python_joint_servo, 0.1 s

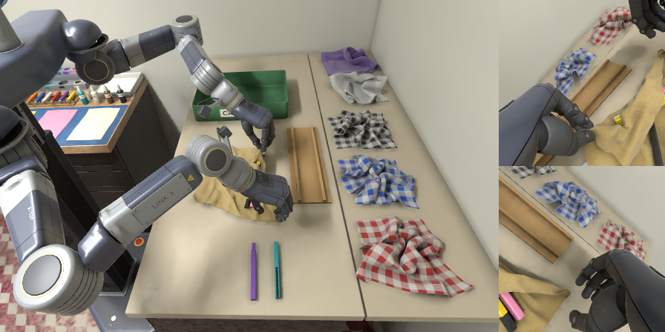R joints 45 82 -78 88 62 -69 37, 596 -185 66, 0 6 -100, 99 12 0, 28, tips 11 23 124, 21 72 125, 4 59 125, -13 60 122, -28 62 109. L joints 29 92 -92 95 53 -59 60, 575 29 73, 16 -6 -98, -93 31 -17, 0, tips 17 -40 125, 23 -53 127, 8 -50 126, -12 -47 122, -27 -49 109. Torso joints 561. Base. Camera 602 -637 641, -7 71 -70, 100 4 -7
right.servo_j([0.789, 1.428, -1.363, 1.539, 1.088, -1.203, 0.648])
right.gripper.move(0.028)
right.move_thumb(0.011, 0.023, 0.124)
right.move_index(0.021, 0.072, 0.125)
right.move_middle(0.004, 0.059, 0.125)
right.move_ring(-0.013, 0.060, 0.122)
right.move_little(-0.028, 0.062, 0.109)
left.servo_j([0.506, 1.611, -1.601, 1.660, 0.924, -1.026, 1.041])
left.gripper.move(0.000)
left.move_thumb(0.017, -0.040, 0.125)
left.move_index(0.023, -0.053, 0.127)
left.move_middle(0.008, -0.050, 0.126)
left.move_ring(-0.012, -0.047, 0.122)
left.move_little(-0.027, -0.049, 0.109)
torso.move(0.561)
base.move(0.000, 0.000, 0.000)

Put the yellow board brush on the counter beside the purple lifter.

right.servo_j([0.823, 1.401, -1.347, 1.626, 1.067, -1.229, 0.757])
right.move_index(0.021, 0.071, 0.125)
right.move_ring(-0.012, 0.060, 0.122)
left.servo_j([0.522, 1.610, -1.589, 1.659, 0.945, -1.002, 1.011])
left.move_thumb(0.020, -0.080, 0.102)
left.move_index(0.018, -0.028, 0.114)
left.move_middle(0.005, -0.039, 0.120)
left.move_ring(-0.012, -0.048, 0.121)
